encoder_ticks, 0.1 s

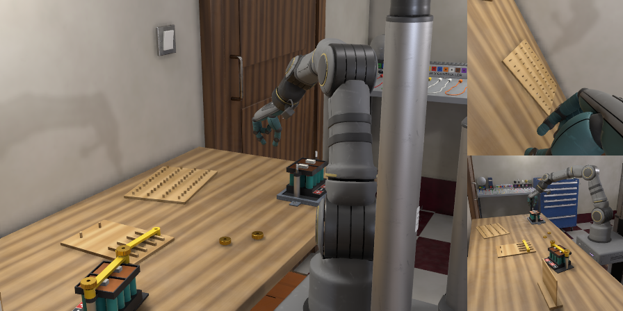R joints 68 17 17 90 25 42 -73, 411 -369 166, 1 -27 -96, 100 2 1, 10, tips 13 23 104, 13 54 105, 5 36 62. Torso joints 461. Base. Camera -253 848 573, 51 -81 -30, -85 -53 -3
2820,2237,2240,3075,2336,2530,1214,10,13,23,104,13,54,105,5,36,62,461,0,0,2048

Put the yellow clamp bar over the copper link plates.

2745,2140,2261,3192,2307,2471,1322,10,13,22,104,13,56,105,5,36,62,461,0,0,2048
